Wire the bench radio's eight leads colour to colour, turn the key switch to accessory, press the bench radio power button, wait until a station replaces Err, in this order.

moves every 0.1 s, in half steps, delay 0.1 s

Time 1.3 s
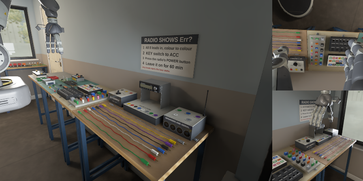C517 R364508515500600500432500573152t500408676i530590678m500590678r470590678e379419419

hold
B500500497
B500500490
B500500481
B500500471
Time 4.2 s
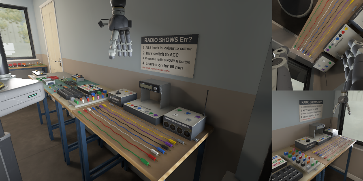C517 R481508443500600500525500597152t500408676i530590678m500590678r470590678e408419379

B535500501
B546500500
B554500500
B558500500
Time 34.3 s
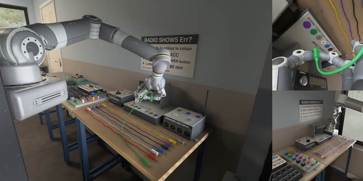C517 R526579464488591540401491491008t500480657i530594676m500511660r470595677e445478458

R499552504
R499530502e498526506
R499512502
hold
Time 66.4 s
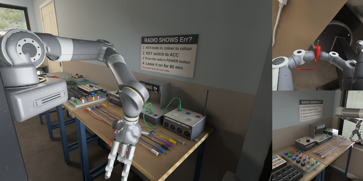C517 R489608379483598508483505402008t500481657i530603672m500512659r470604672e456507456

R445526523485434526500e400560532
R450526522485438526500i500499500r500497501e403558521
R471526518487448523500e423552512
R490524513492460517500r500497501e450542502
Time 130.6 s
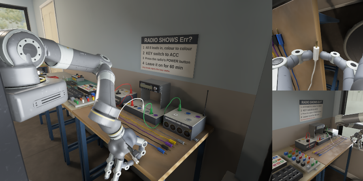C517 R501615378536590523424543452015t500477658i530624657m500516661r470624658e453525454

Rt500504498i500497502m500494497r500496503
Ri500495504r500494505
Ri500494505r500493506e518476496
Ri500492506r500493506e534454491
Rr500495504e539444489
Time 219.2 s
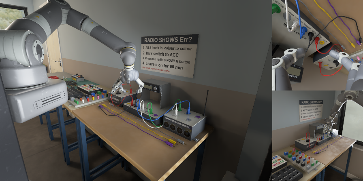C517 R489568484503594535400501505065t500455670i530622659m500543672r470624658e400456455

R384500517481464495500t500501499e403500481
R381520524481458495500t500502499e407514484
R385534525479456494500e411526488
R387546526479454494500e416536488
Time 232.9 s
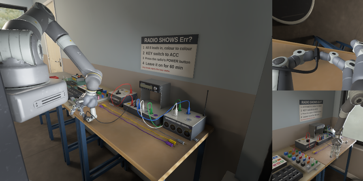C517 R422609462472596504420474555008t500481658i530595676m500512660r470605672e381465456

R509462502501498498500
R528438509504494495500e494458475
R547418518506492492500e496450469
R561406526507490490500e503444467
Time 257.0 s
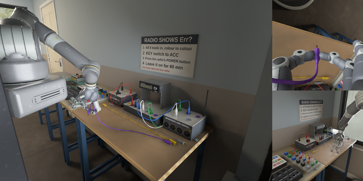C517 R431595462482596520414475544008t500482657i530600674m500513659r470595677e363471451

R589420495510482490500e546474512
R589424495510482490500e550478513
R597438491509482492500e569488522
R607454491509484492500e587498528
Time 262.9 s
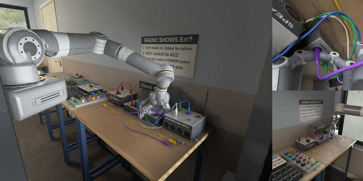C517 R533599458492594533400494493007t500483656i530596676m500513658r470595676e450496458

R498510499t500514493i500505498m500476487r500505498
R498500499t500504498i500517490m500492496r500518490
R498490499t500494501i500520488m500506501r500527483
R498474499t500492502i500516490m500510502r500521487
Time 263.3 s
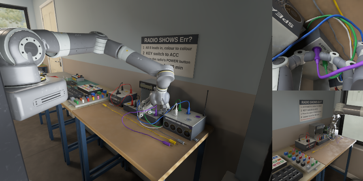C517 R532598458491594532400493493007t500482657i530605671m500513658r470605671e450495458

R498456499t500492502i500513491m500511502r500514489e494476501
R497436498t500495501i500510492m500507501r500508493e489466501
R497416498t500498500i500507494m500502500r500506494e488452499
R495398496i500505495r500508492
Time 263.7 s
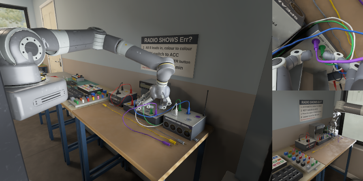C517 R532584458491594532400493493025t500475658i530623658m500524660r470621660e447487459

R495388494499498502500t500501500i500504497m500499500
R495392494t500501500
R494408491r500512489e497444485
R494440488r500518484e508466486
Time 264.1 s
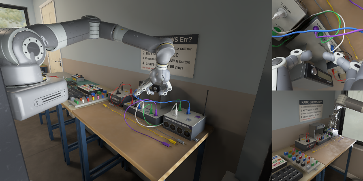C517 R532565459495595531400496496024t500475658i530625657m500523660r470606672e443476458

Rr500527477
R502494494i500500499r500507494
Ri500499501r500504496
Rr500502498
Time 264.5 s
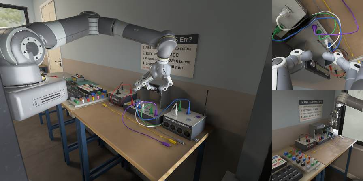C517 R531560457492595532400493493024t500475658i530625656m500523660r470623659e443472457

Rr500503497
R498500499i500499501r500504496
R499500502
hold
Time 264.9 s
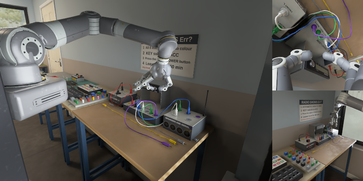C517 R531560457490594532401492493024t500475658i530625657m500523660r470622659e444472456

R497500500
hold
hold
hold
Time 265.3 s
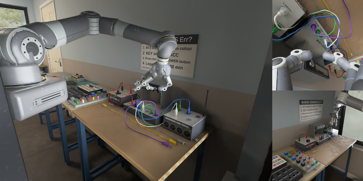C517 R531560457490594532401492493024t500475658i530625657m500523660r470622659e443472456

hold
R500508467497494498500t500493500m500507500
R497516432494486495500t500486503m500515505
R496522406492480494500t500484509m500519512
R494524392490476493500t500485511e522534501
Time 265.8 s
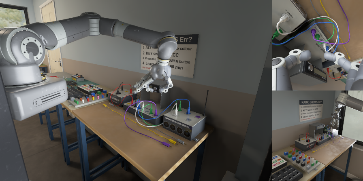C517 R530562447491595528401495485041t500468659i530625657m500532663r470622659e445474456

R495526385490474493500e524542501
R496528386489474494500e528546499
R499530389488474493500t500497502
R507536395486470489500t500498501
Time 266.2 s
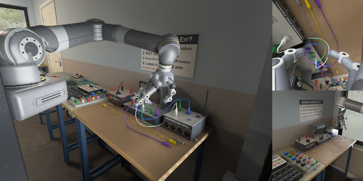C517 R529567425491597521405498469064t500456669i530625657m500543672r470622659e450481456

R518544408484462488500t500500499
R528552421481460488500e522590497
R538564431481464488500t500502499
R544574443487472490500
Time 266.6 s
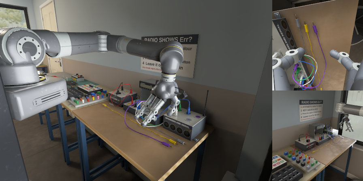C517 R534579401496600506419500441065t500454670i530625657m500543672r470622659e458502454

R541576456492482494500
R531574473495492496500e519562482
R506560502498496496500e494548498
R483542522e472530514
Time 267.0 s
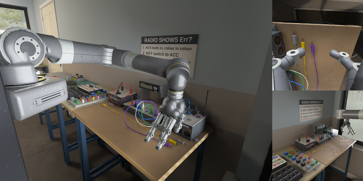C517 R542595393499600500427499431064t500455670i530625657m500543672r470622659e462515451

R473526532
R475518529
R485510516
hold
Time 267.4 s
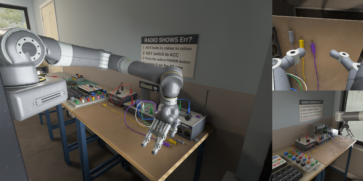C517 R537600398500600500428500431064t500455670i530625657m500543672r470622659e457517454

hold
hold
hold
hold
R503500502
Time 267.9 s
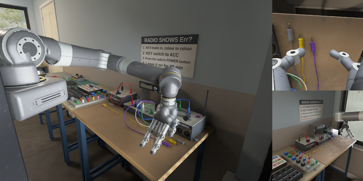C517 R536600399500600500427500431064t500455670i530625657m500543672r470622659e456517454

hold
hold
hold
R486518495500486500500
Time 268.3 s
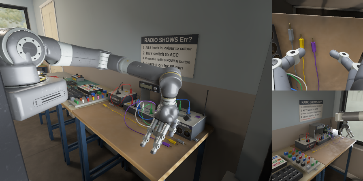C517 R537601399500600500427500431064t500455670i530625657m500543672r470622659e456517454

R478538493500472500500
R482542494498478499500
R492532497
R492520494
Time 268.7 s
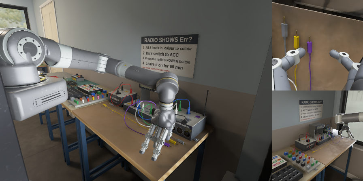C517 R534607398500600500438500422064t500455670i530625657m500543672r470622659e454522454

R490510490502504501500
R485502483500510500500
R480500480500512500500e494506501
R489498491e497504500
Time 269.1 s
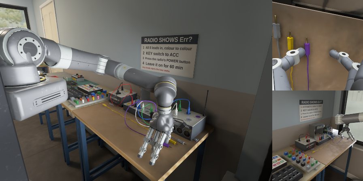C517 R531609395501600500434500425064t500455670i530625657m500542672r470622659e453524454

R500496503499502502500
R505496506
hold
hold
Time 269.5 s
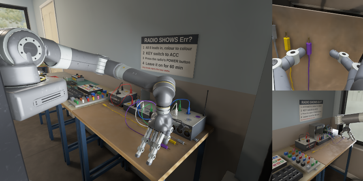C517 R530609395500600500433500426064t500455670i530625657m500542672r470622659e453524454

hold
R502500501t500505495m500495493r500503497
R505502504t500506492
R506502502m500495493
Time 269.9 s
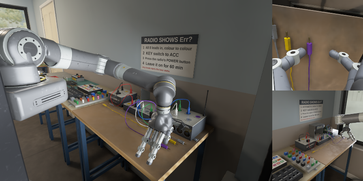C517 R531609396500600500433500426055t500459666i530625657m500538667r470622660e453524454

R506500502t500502495m500496493r500503497
R505502504m500496495
R504506505t500500498m500496497
R502510504t500501497m500496499
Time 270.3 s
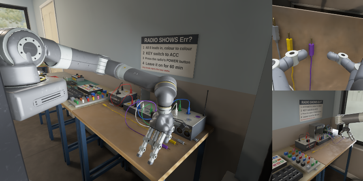C517 R532610396500600500433500426048t500462661i530625657m500534660r470621660e453524454

R504510505t500502498m500495500
R505508504t500503499m500495500
R505508504t500504500m500495500
R504508505m500495500
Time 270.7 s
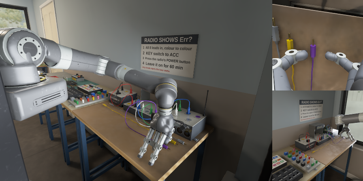C517 R533612397500600500433500426041t500464658i530625657m500528660r470621661e454525454

R504506505t500503500m500495500
R504506505t500506500m500495500
R504506505500498500500m500495500
R504506505t500504501m500495500
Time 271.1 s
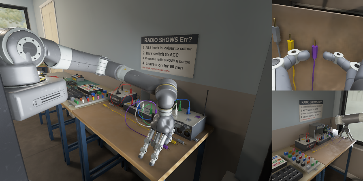C517 R534613398500600500433500426028t500471658i530625657m500522660r470621660e454525454

R502502504t500504500m500495500
R503502502t500504500m500495500
R505502504t500504500m500495500
Rt500504500m500495500
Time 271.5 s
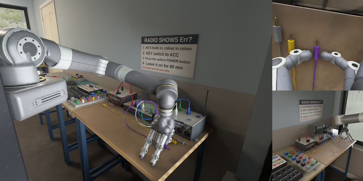C517 R534613399500600500433500425019t500474658i530625657m500517660r470621660e454525453

R503502502t500504500m500495500
Rt500505500m500495500
Rt500505500m500495500
Rt500501500m500499500
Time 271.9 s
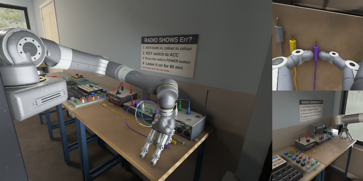C517 R535613399500600500433500425010t500479658i530625657m500512660r470621660e454525453

Rt500501499i500498502m500497498r500502498
R500502500t500502498i500495504m500495497r500499500
R498500499i500494506r500498502
R495496496t500504499i500494505m500494498r500497503
R489490489500504500500i500492506m500495498r500497502
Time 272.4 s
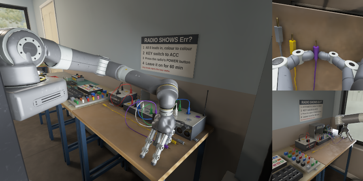C517 R534613399500600500433500425008t500479658i530620661m500510659r470619662e454525454

R477488480500506500500i500493505r500497502
R464486468501510498500t500504499i500494504m500495498r500497502
R452484458500514500500t500504498i500493504m500494497r500493505e487496507
R435488453500516500500t500505498i500492505m500493497r500492505e480500510
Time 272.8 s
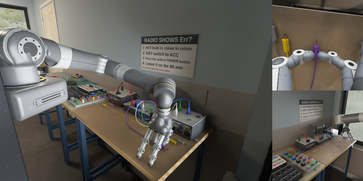C517 R528610393500600500429500430006t500481658i530612667m500510660r470615665e452523455

R425494453500516500500t500505498i500492505m500492496r500492505e479498511
R416498456499516502500i500492505r500492505e476498512
R414502457500516503500t500505498i500492504r500492505e480498510
R422502460502516501500i500493503m500491495r500492504e485500506
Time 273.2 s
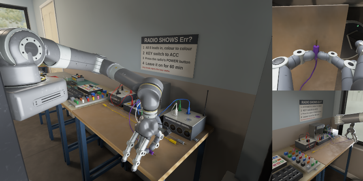C517 R511609383501600500421500439005t500481658i530602673m500510660r470605671e447523457

R438504463499514502500
R474506468499508502500i500497502r500496501
R507506475499504502500i500498501r500496502
R524508478
